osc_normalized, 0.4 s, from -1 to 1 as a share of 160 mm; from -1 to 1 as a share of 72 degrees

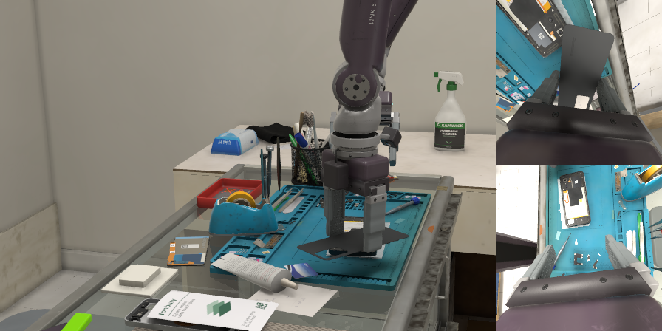R 414 -14 101, -8 59 -80, 99 14 0, 94. L 366 289 65, 1 2 -100, -81 59 0, 72. Base. Camera 121 1414 486, 33 -91 -26, -94 -33 -3

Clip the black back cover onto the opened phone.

[0.001, -0.003, 0.000, 0.000, 0.000, 0.000, -1.00, 0.103, -0.567, -0.028, -0.010, -0.001, 0.383, -0.40, 0.000, 0.000, 0.000]
